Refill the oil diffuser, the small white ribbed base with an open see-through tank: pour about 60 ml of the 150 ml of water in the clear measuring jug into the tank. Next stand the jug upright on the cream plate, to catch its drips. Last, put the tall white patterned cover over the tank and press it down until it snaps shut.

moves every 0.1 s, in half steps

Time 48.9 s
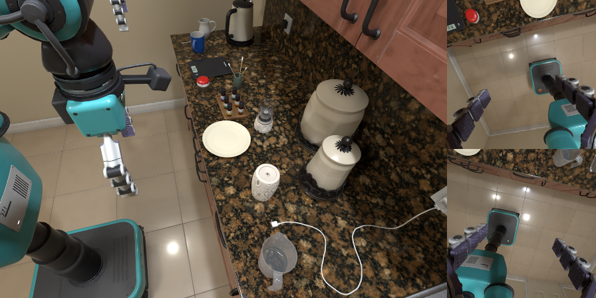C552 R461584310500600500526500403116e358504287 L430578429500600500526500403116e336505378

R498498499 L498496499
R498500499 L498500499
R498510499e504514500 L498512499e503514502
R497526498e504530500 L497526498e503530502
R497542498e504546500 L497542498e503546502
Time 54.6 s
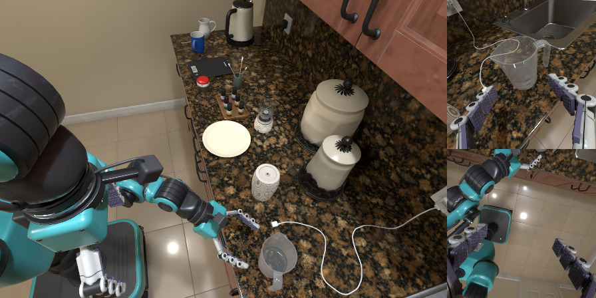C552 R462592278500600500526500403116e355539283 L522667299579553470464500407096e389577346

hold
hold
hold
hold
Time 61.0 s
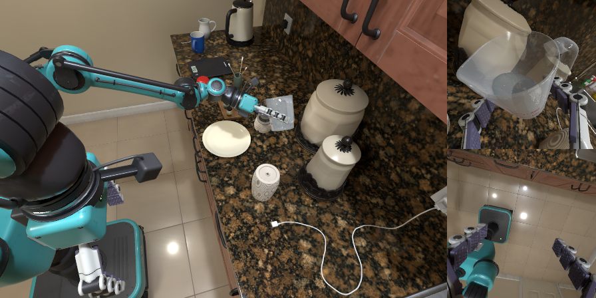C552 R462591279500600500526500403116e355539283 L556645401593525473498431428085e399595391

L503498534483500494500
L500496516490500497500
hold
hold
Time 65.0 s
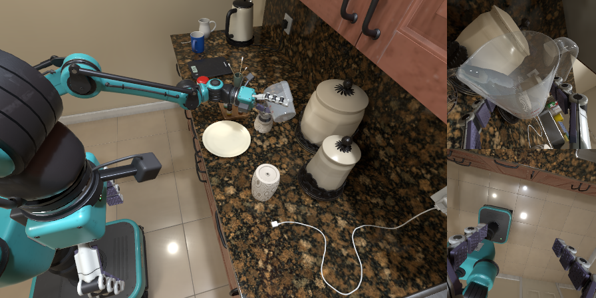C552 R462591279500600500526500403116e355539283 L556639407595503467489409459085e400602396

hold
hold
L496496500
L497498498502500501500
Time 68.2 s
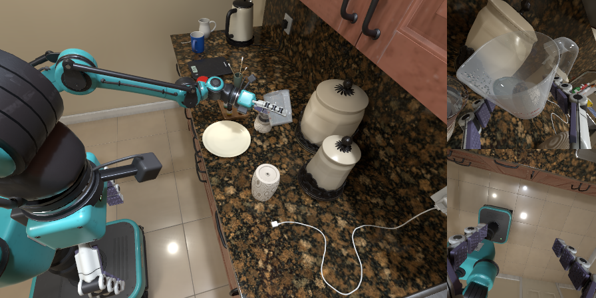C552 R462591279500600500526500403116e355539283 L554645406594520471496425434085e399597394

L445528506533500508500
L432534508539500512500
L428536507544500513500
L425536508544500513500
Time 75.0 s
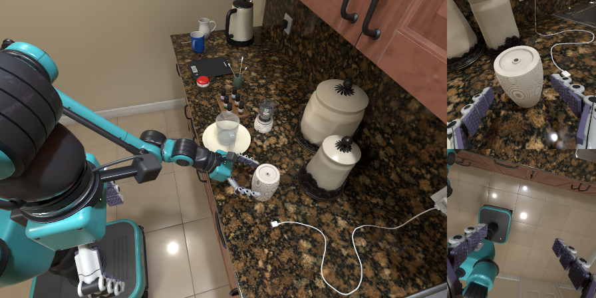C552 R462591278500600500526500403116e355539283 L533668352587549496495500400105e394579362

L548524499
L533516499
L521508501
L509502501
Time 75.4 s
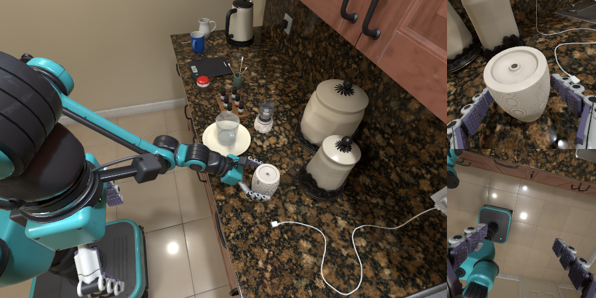C552 R462591278500600500526500403116e355539283 L540672351587549496495500400105e398586362

hold
hold
L497496501500500500460
L496496502500500500460
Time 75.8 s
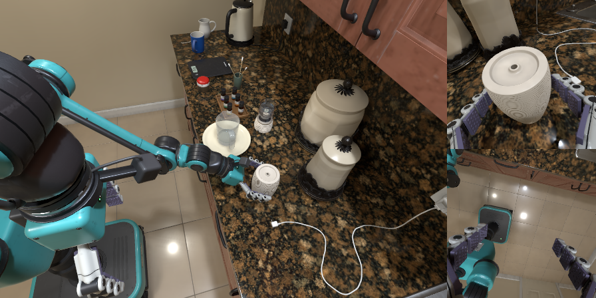C552 R462591278500600500526500403116e355539283 L541672351587549496495500400105e398587362

L496496502500500500460
hold
L497496501498500499460
L499498502500500500490
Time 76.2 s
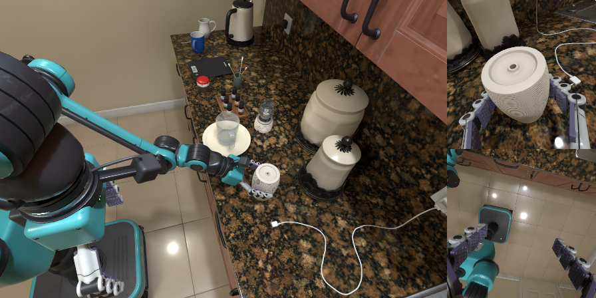C552 R462591278500600500526500403116e355539283 L540672351587549496495500400084e398587362

L499498502500500500490
L499498502500500500490
hold
hold
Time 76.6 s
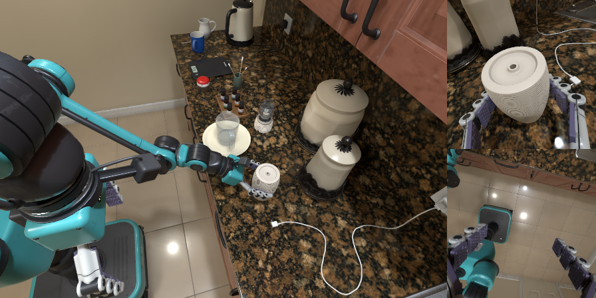C552 R462591278500600500526500403116e355539283 L540672351587549496495500400084e398587362

hold
hold
L498482503
L498464508
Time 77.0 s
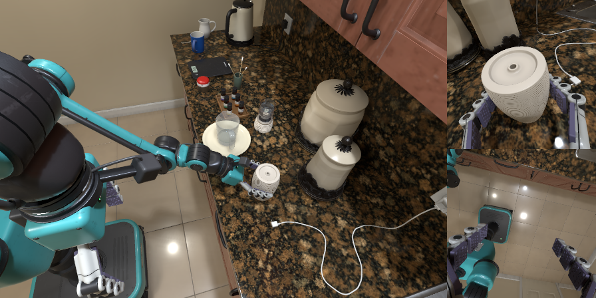C552 R462591278500600500526500403116e355539283 L540672351587549496495500400084e398586362

L500440523
L502424546
L505422576
L509426597
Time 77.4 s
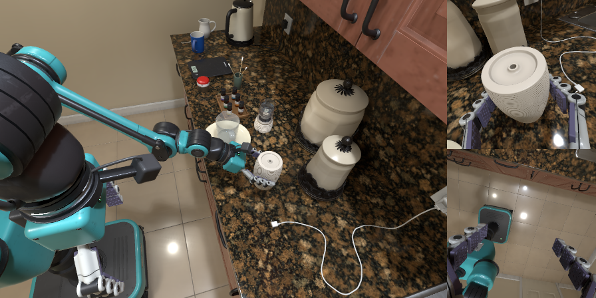C552 R462591278500600500526500403116e355539283 L541661358587549496495500400084e395580366

L511430612
L511432617
L510432618
L510432618
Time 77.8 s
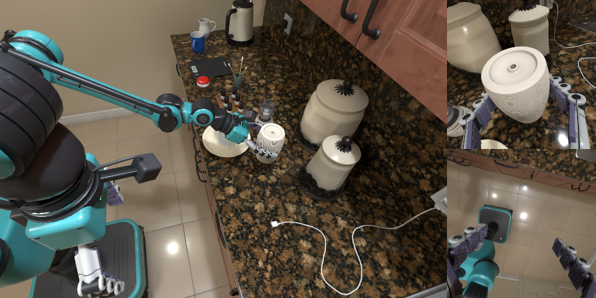C552 R462591278500600500526500403116e355539283 L544649378587549496495500400084e392576374

L510432618
L510434618
L512438619
L512446619
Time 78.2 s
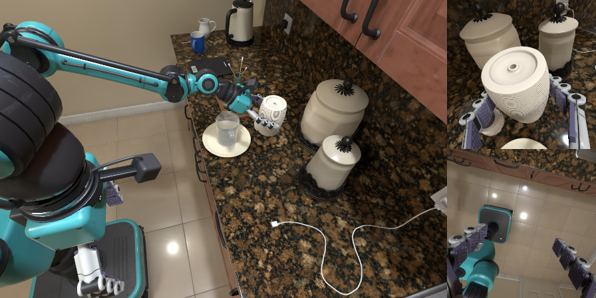C552 R462591279500600500526500403116e355539283 L546638400587549496495500400084e390575383

L512460622
L510476621
L510490611
L507500596
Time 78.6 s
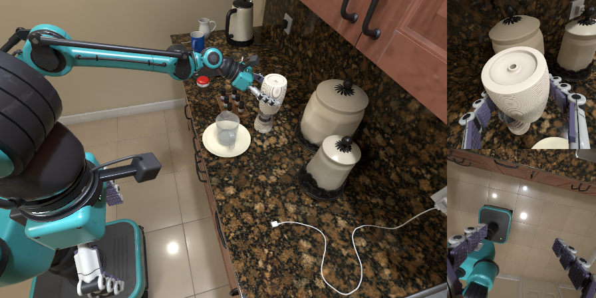C552 R462591279500600500526500403116e355539283 L548633421587549495495500400084e392582392

L505502569
L502502543
L499500518
hold
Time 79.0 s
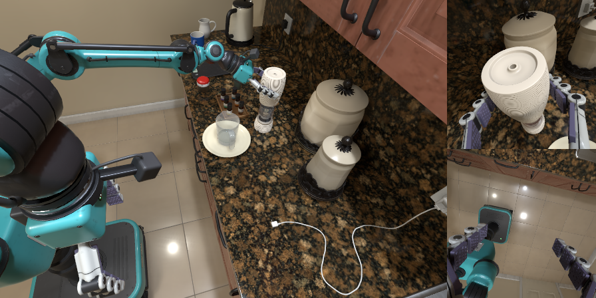C552 R462591279500600500526500403116e355539283 L549634431587549495495500400084e394587397

hold
hold
hold
hold
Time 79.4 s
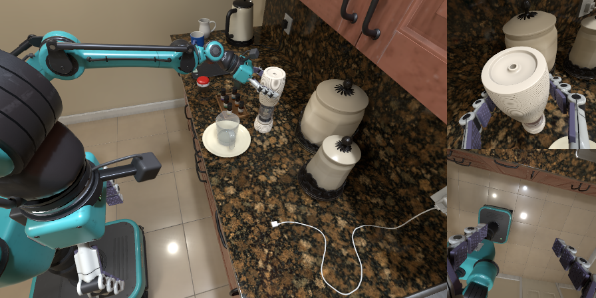C552 R462591279500600500526500403116e355539283 L549634431587549496495500400084e394587397

L499496497
hold
hold
hold
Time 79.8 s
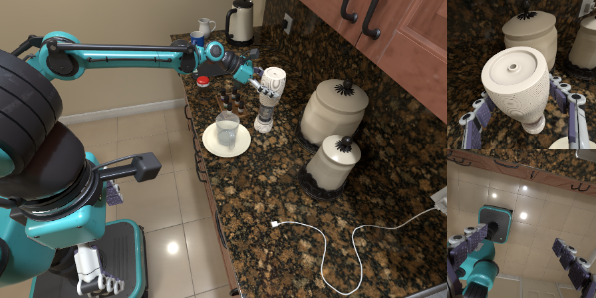C552 R462591279500600500526500403116e355539283 L550634431587549496495500400084e394588397

L497502498
L497510498
L497524498
L496538500
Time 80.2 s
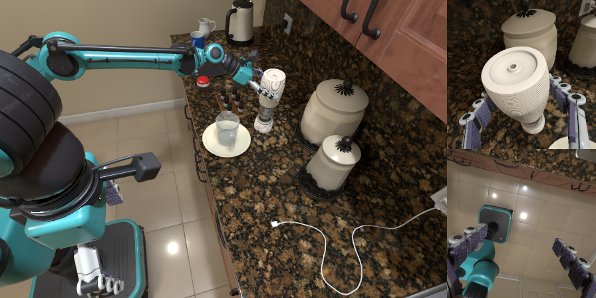C552 R462591279500600500526500403116e355539283 L549637430587549496495500400084e394588397

L496558500
L497570501
L497570501
L497560501
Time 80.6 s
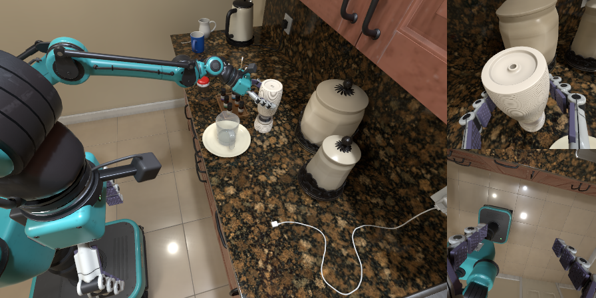C552 R462591279500600500526500403116e355539283 L549648430588548496495500400084e396592397

L496540500
L497522498
hold
hold
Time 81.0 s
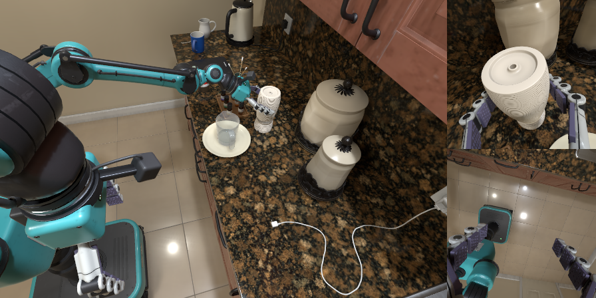C552 R462591279500600500526500403116e355539283 L549655430587549496495500400084e397595398

hold
L497500501
L497504501
L497510501
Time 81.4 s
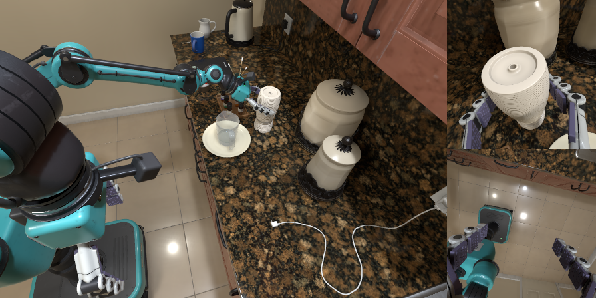C552 R462591279500600500526500403116e355539283 L549655430587549496495500400084e397595398

L499512502
L498514499
L498514499
L498514499
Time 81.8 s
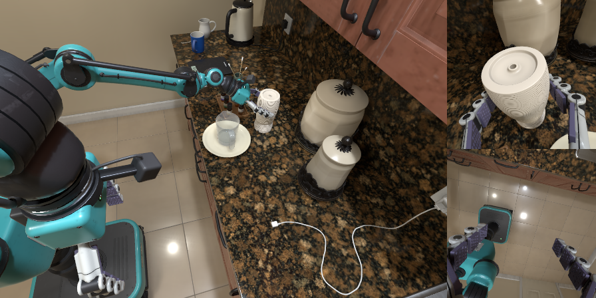C552 R462591279500600500526500403116e355539283 L549658430587549496495500400084e398597398

L497514501
L497512501
L497508501
hold
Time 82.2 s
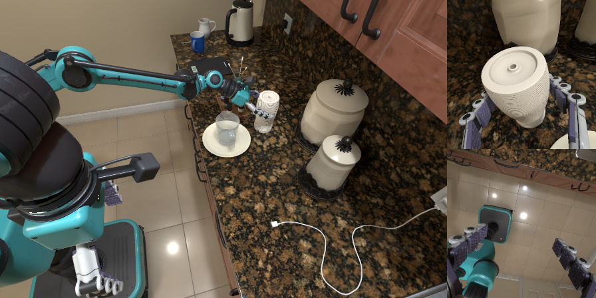C552 R461591278500600500526500403116e355539283 L549660430588548496495500400084e398598398

hold
L498500499
L498496499
L498492499
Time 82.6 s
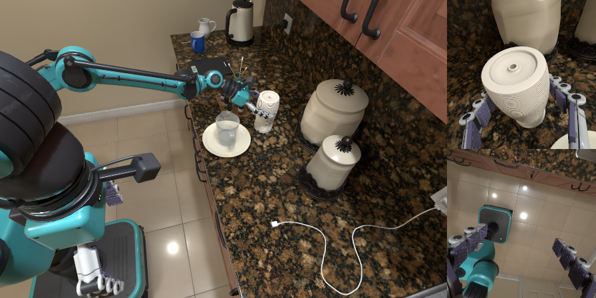C552 R462591279500600500526500403116e355539283 L549660430587549496495500400084e398598398

L497488501
hold
hold
hold
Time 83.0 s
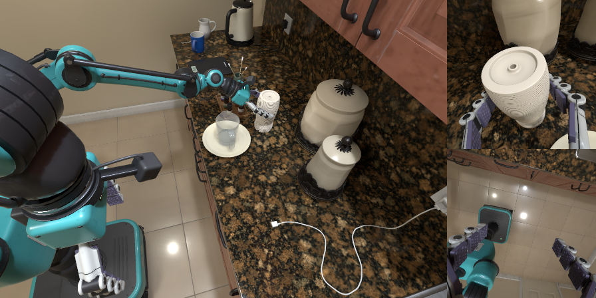C552 R462591279500600500526500403116e355539283 L549659430587549496495500400084e398597398

hold
L498494499
hold
L498498499
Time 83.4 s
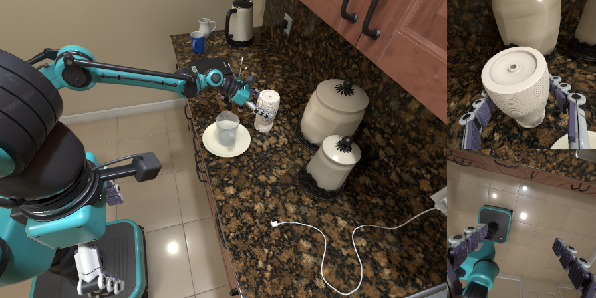C552 R462591279500600500526500403116e355539283 L550659430587549496495500400084e398597398

L496504500
hold
L497500501500500500522
hold
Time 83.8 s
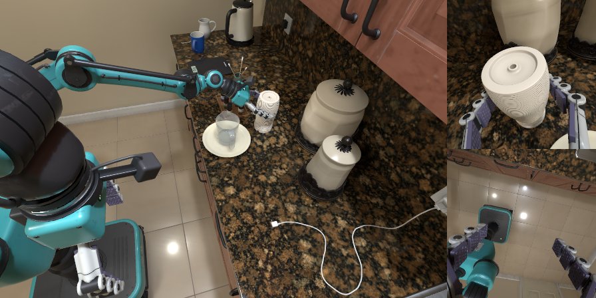C552 R462591279500600500526500403116e355539283 L549660430587548496495500400084e398598398

hold
hold
hold
hold
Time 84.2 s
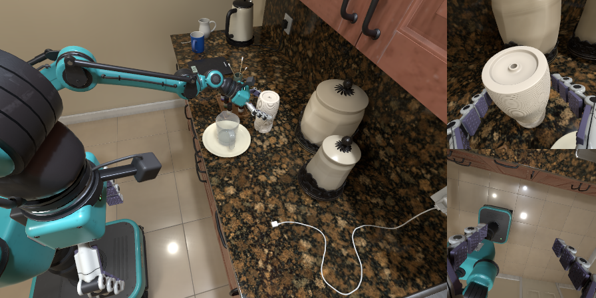C552 R462591279500600500526500403116e355539283 L549660430587549496495500400106e398598398

L497496498
L489492498
L477486500
L457472502
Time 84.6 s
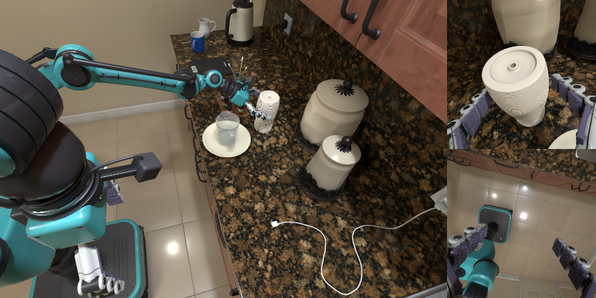C552 R462591279500600500526500403116e355539283 L548660430587549496495500400106e397596398

L437460504
L415450505
L402442503
L396440505
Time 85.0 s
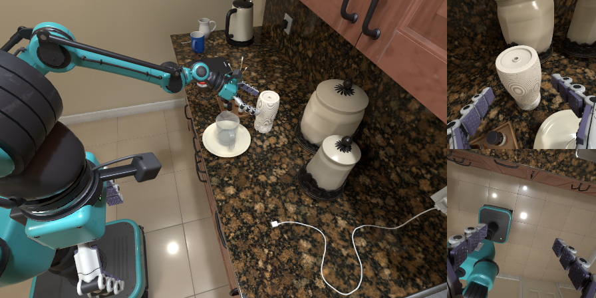C552 R462591279500600500526500403116e355539283 L535652431587548496495500400106e389580397

L401444505
L422454504
L445468502
L471480501
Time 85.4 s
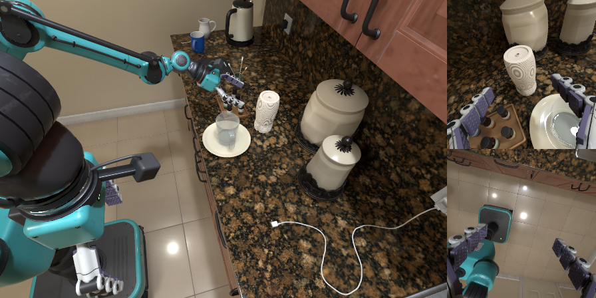C552 R461591279500600500526500403116e355539283 L520644432587549496495500400106e379567396

hold
hold
hold
hold
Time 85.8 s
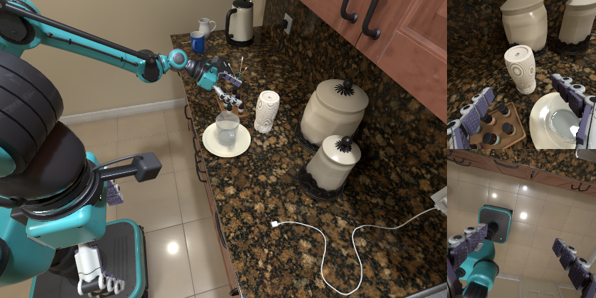C552 R462591279500600500526500403116e355539283 L519643432587549496495500400106e378566396

hold
hold
hold
hold
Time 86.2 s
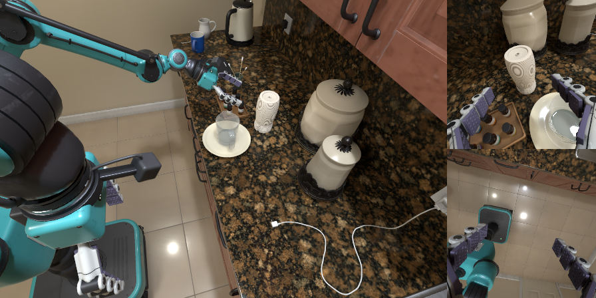C552 R462591279500600500526500403116e355539283 L519643432587549496495500400106e378566396

hold
hold
hold
hold
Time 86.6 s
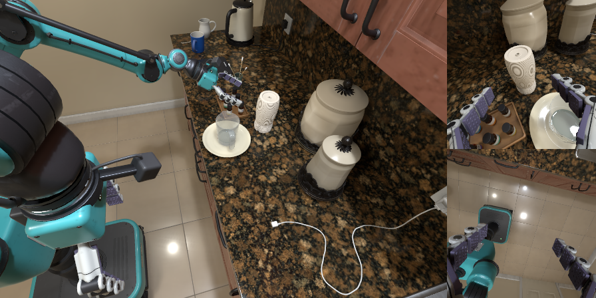C552 R462591279500600500526500403116e355539283 L519643432587549496495500400106e378566396

hold
hold
hold
hold
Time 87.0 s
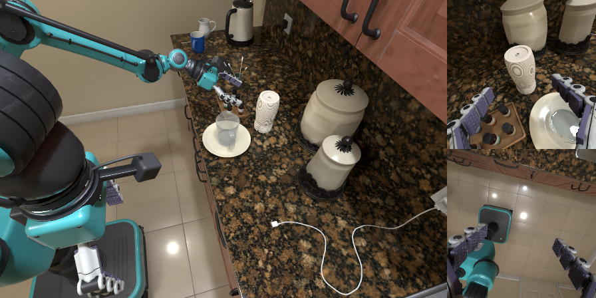C552 R462591279500600500526500403116e355539283 L519643432587549496495500400106e378566396

done
